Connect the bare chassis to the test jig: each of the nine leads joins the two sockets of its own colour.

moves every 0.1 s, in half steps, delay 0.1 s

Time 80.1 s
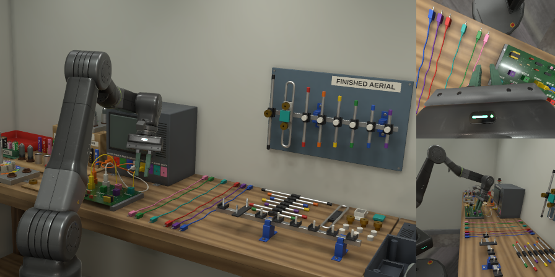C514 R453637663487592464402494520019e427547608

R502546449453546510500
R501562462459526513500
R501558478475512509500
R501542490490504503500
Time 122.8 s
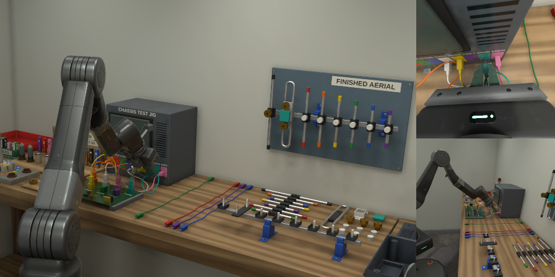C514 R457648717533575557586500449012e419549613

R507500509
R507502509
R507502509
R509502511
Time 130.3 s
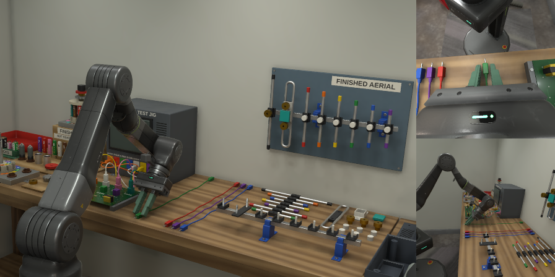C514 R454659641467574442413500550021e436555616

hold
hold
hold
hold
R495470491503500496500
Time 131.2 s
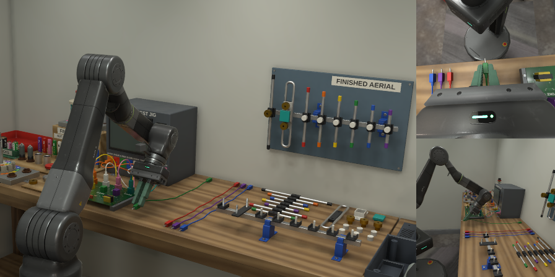C514 R452645637475585454413501550012e426538594

R476426485547496456500
R475446507541494453500
R473464527536494449500
R470484550536494445500
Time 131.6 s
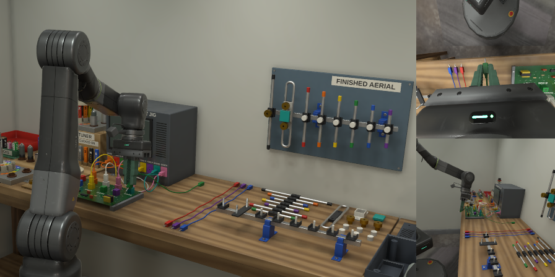C514 R447631635503598482414512549012e415530570

R468498566538492447500
R461508581543490453500
R455514594549490458500
R446520605555488471500
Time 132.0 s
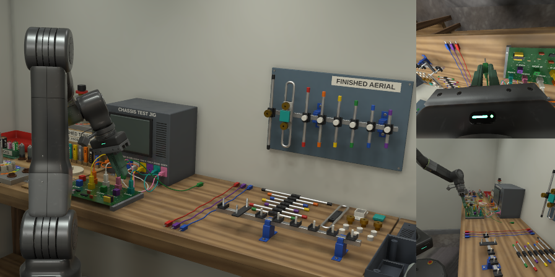C514 R440629649541591510419531550012e410529564

R437522614559484487500
R431524615559484505500
R432528607552484518500
R451538576534488518500
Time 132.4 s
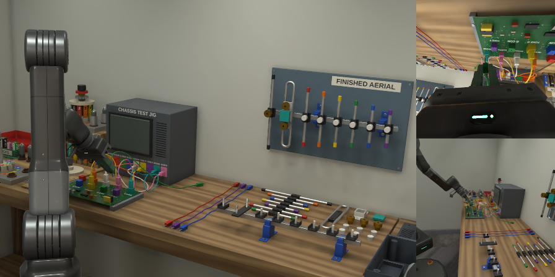C514 R424633675546571553417514553012e406532579

R473546544518492514500
R490542519509496509500
R501534506
R504520502
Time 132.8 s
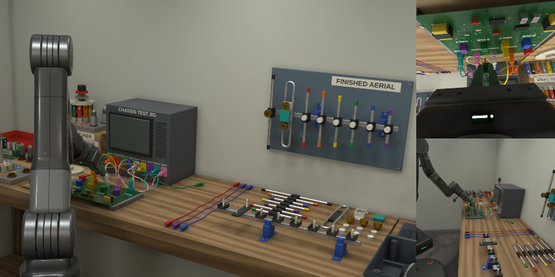C514 R418641683537567564413500550012e406535587

R504508500
hold
hold
hold
R502502500
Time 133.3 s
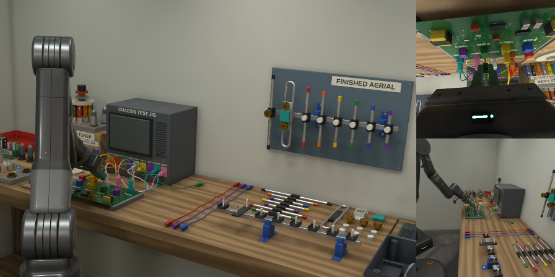C514 R418643684537567564413500550012e406535588

hold
R504504502
hold
hold
hold
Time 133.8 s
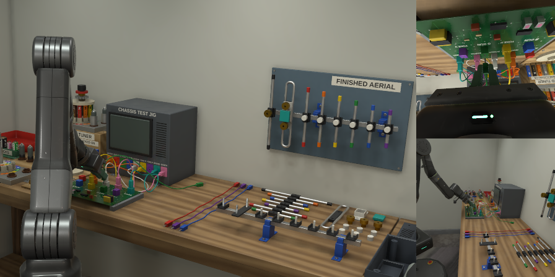C514 R419643684537567564413500550012e407535589

R502504498
R502508498
R500512498
R500514500
R500512500
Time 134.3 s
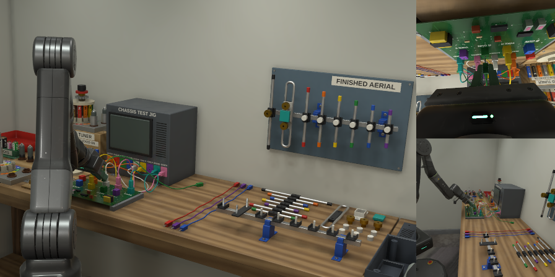C514 R419645684537567564413500550012e407536590

R500512498
R502514498
R502516498
R502518498
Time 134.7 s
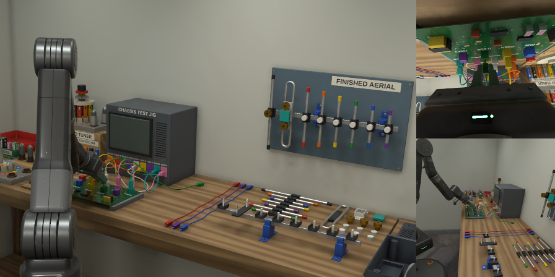C514 R419647684537567565413500550012e407537592

R502518498
R502520498
R502524498496500500500
R502526498494500503500
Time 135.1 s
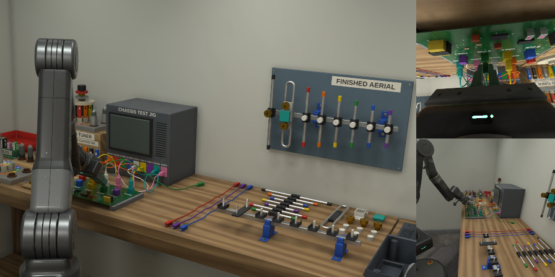C514 R419648684537566565413500550012e407537593

R502524498
R502530498492500503500
R502536498
R502504500498500500500
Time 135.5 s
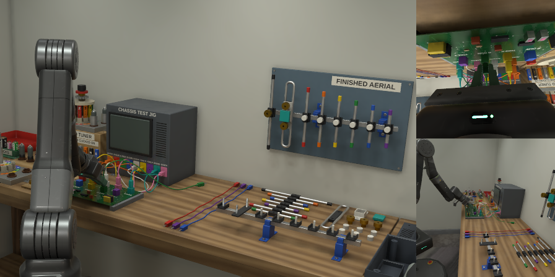C514 R419649684538566565413500550012e407537594

hold
hold
hold
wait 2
R502500500498500500500
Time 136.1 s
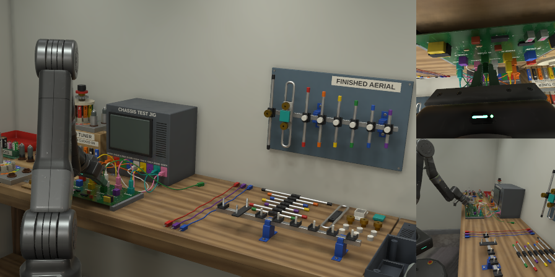C514 R419649684538566565413500550012e407537593

hold
R502498500
hold
hold
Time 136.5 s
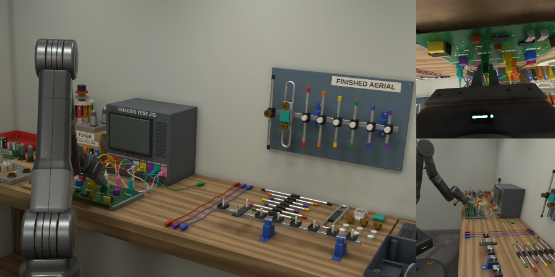C514 R419649684537567564413500550012e407537593

R500502498500500500500
hold
hold
hold
R502502498500500500510
R502502498500500500509
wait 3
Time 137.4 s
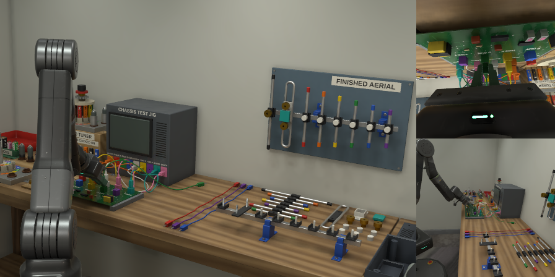C514 R419649684537567564413500550022e407537593

R500502500
R497490494
R491466479
R493434473502500498500
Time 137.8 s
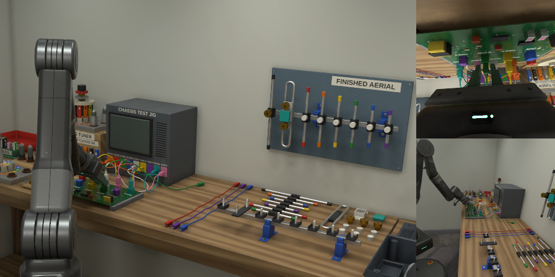C514 R419648684537567564413501550021e407537592

R506404485502500496500
R525394503497498492500
R540406513490490487500
R546428517481480478500
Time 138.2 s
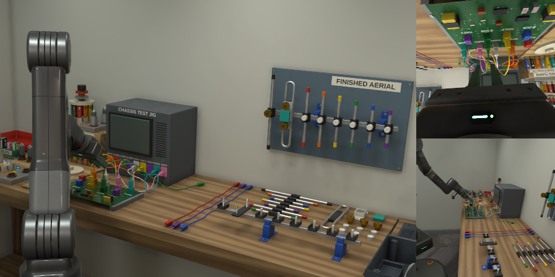C514 R421627681539566564413505548021e408531573

R553452520476470471500
R555474522471462463500
R557488521467456460500
R557498521465452456500
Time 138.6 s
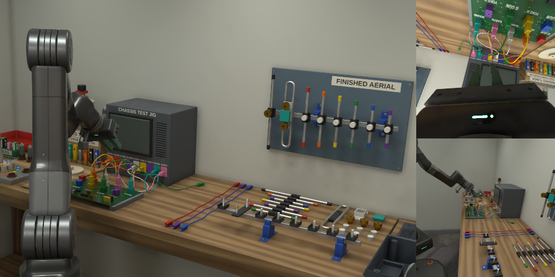C514 R432617686539569561408532523021e409530573

R557502523465448456500
R557504523465446456500
R557506523465446456500
R557506521465446456500
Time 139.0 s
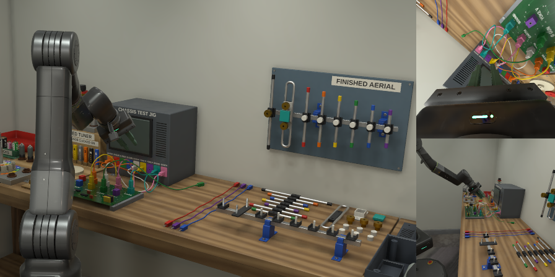C514 R443617690539572557420557483021e411532577

R557504521467444456500
R557504523467442458500
R557504523467442458500
R557504523469442457500
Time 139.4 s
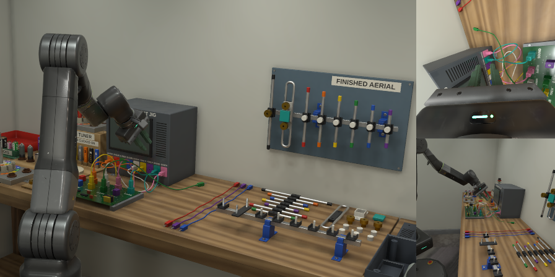C514 R457618696539574555462567436021e415534586

R557504523469442459500
R557504523469440459500
R555504524471438459500
R557504523471438457500
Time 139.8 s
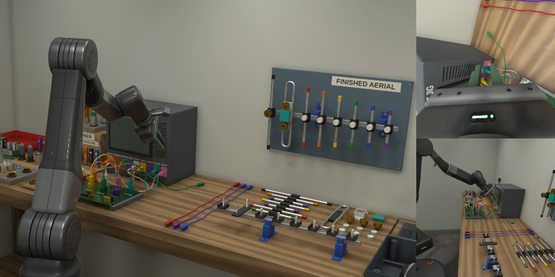C514 R469619701537576554514553416021e420537592

R557506523473438457500
R559512525473438457500
R564522527472438455500
R564544527475442459500
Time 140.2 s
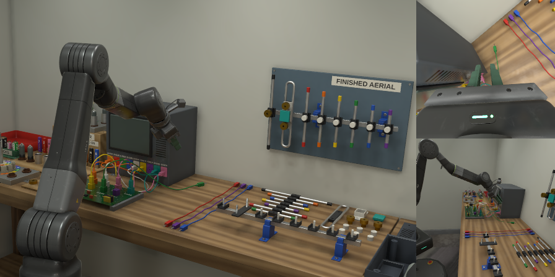C514 R482621707536576555564523427021e426541600

R559576525482456468500
R549598520489472479500
R536606514497486490500
R521594508
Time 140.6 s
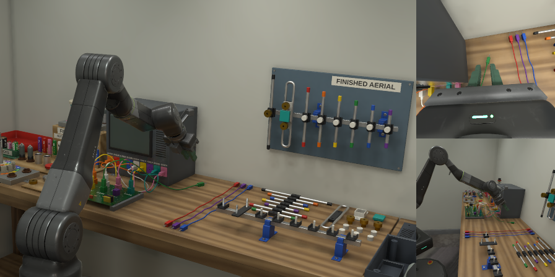C514 R493635712535575556584501446021e432548609

R510568503
R502540500
R500518498
hold
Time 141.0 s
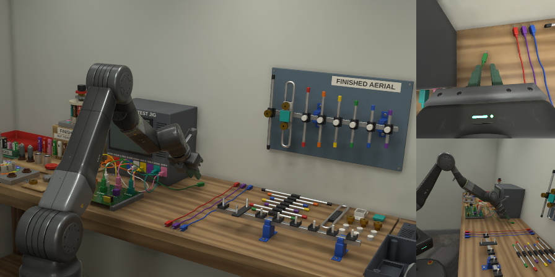C514 R496651713535575557585500448021e436554616

hold
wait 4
R498498496
hold
R498500498
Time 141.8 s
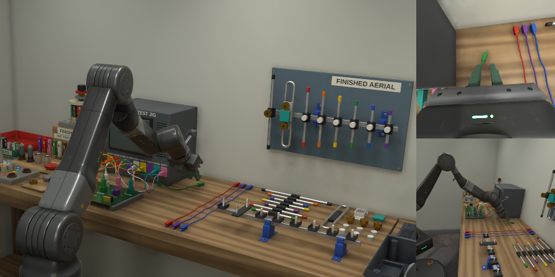C514 R496650713535574557585500447021e436554616

hold
hold
R515516528500516500506
R529532555500530500500
R526542549500524500500
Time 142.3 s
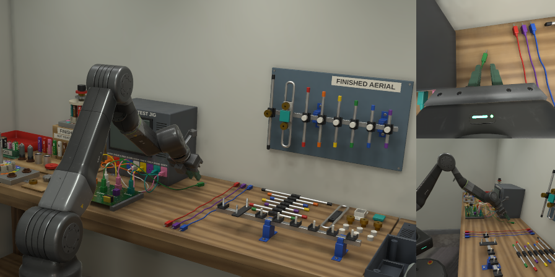C514 R498652717539575554581500441021e437560622

R519530526
R511520509
R506512503
hold
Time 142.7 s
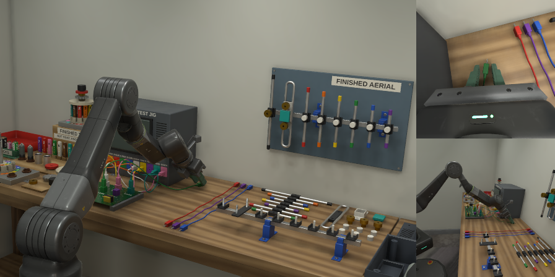C514 R501658723543575551576500435027e439565626

R500502500500500500473
hold
R500500498
hold
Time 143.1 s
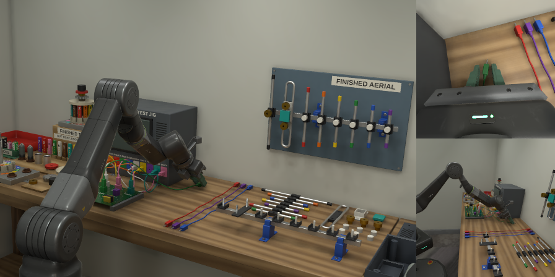C514 R501659723543575551576500435015e439565627

hold
hold
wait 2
R493472493
R484442484
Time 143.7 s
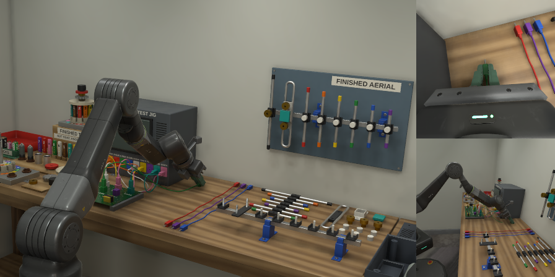C514 R501658723543575551576500435012e438564626

R463428458498502502500
R440430437496502502500
R429426424
R428428422498500500500
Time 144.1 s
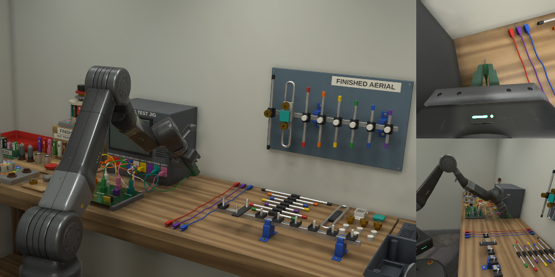C514 R494645715543575550576500435012e433554616

R426430422
R423430429500500500500
R415430442502496500500
R405436461502494500500
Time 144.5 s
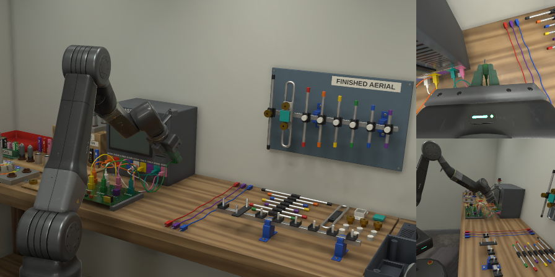C514 R476627698543575550576500435012e420537592

R394448492500490500500
R386458522500488500500
R384466542500486500500
R385470550500486500500
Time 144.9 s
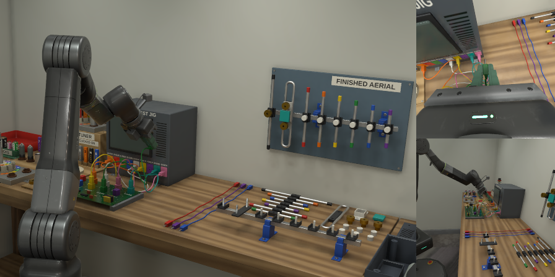C514 R456617697540575553580500440012e414534585

R386476554500488500500
R390486555502490502500
R407518563500490502500
R430552571500494500500
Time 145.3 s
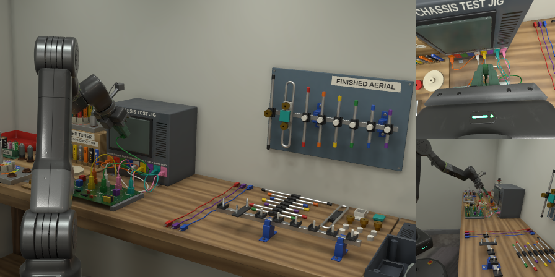C514 R429612710535575557585500448012e406537593

R460584571
R482600567502498500500
R495606561
R500598554502498502500
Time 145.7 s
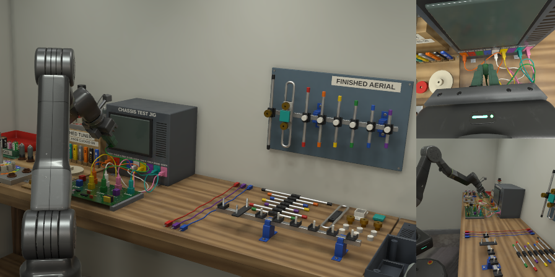C514 R421627723534575557586499449012e402545607

R505578540
R507556527
R508538519
R507528511
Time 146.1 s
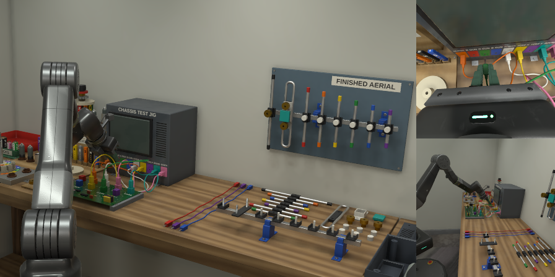C514 R421645733533575558587500450012e402556622

R505514505
hold
hold
hold
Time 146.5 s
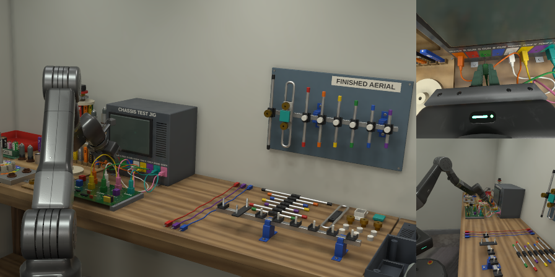C514 R422648735533574558587500450012e402557623

hold
R502500500
R506500503502500500500
R509500507
R507500507502500500500
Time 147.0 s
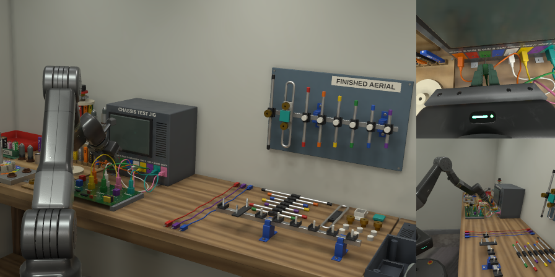C514 R423648736533574558587500450012e403558624

R507500507
R507500509
R507500509
R507500509
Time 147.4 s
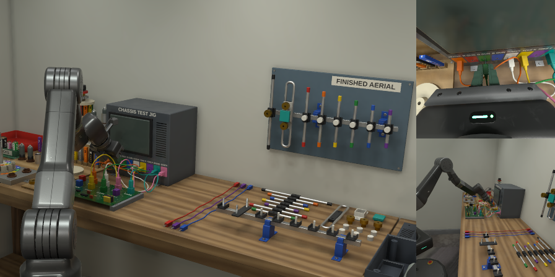C514 R424648738533574559587501450012e403559625

R507502509
R507502511
R510500513502500498500
R510500515
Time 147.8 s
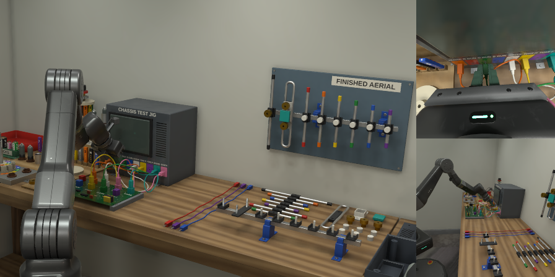C514 R425648739533574558587500450012e403560626

R512500517504500498500
R513500521506500497500
R515500522508500497500
R515500522
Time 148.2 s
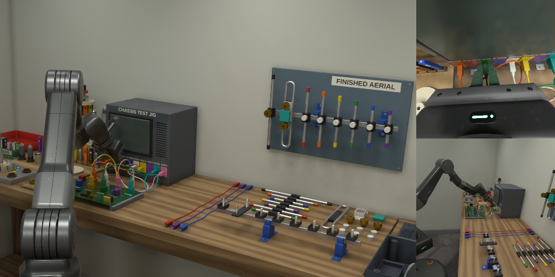C514 R426648740534574558586500450012e403561627

R517500526508500497500
R502502500500500500500
hold
R502502500502500500500
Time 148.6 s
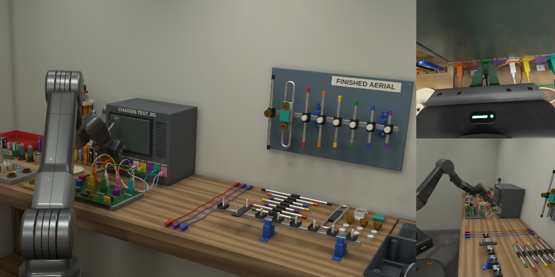C514 R426648740534574558587500450012e403561626

hold
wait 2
R504500500
R502500498
hold
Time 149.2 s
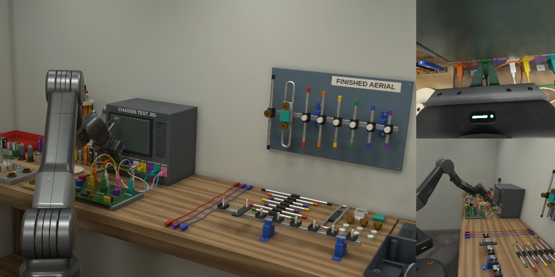C514 R426648740534574559587500450012e403560626

hold
hold
R502500496500500500510
R502500496500500500509
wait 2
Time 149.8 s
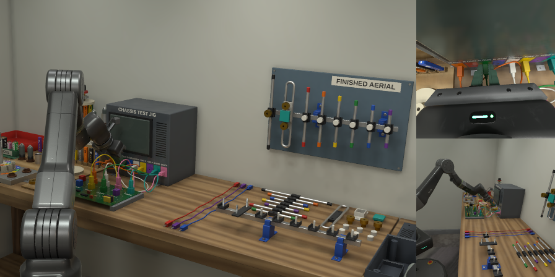C514 R426648740534574559587500450022e403560626

R500496496
R492476483
R488448467
R497414460
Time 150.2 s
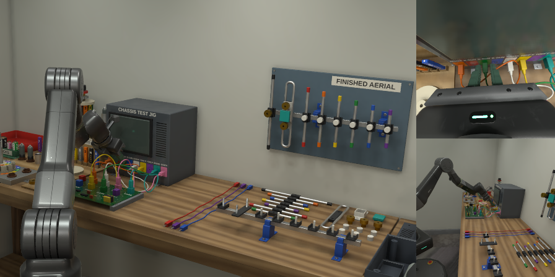C514 R424642737534574559587500450021e403556622

R513394460500504502500
R532396448499520510500
R546414432499540522500
R555448421498560532500
